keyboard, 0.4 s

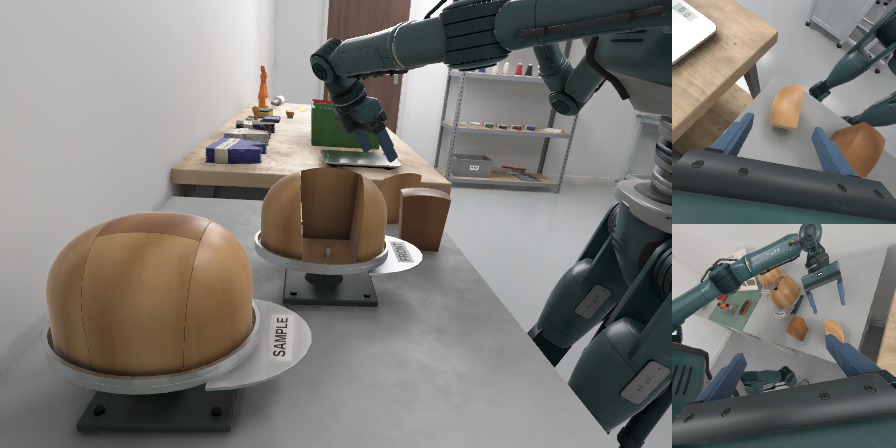R 325 -48 1010, -48 56 -67, -61 34 72, 110. L 100 170 933, 52 80 30, 49 1 -87, 81. Base. Camera 326, 2 34 94, 100 -7 0

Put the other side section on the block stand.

L> d7 f9 w3 e1
